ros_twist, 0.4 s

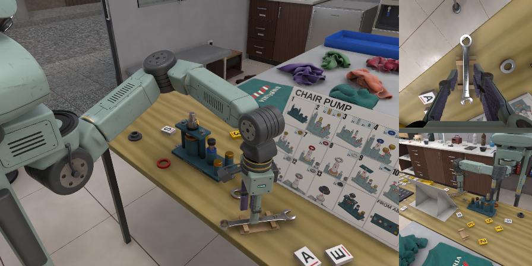R 526 -329 59, 0 0 -100, 60 80 0, 34. Base. Camera 107 -588 598, 58 61 -54, 71 -70 -2

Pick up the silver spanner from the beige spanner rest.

twist: {linear: {x: 0.037, y: -0.022, z: -0.049}, angular: {x: 0.00, y: 0.00, z: 0.02}}
gripper: {position: 0.034}
cmd_vel: {linear: {x: 0.000, y: 0.000}, angular: {z: 0.000}}
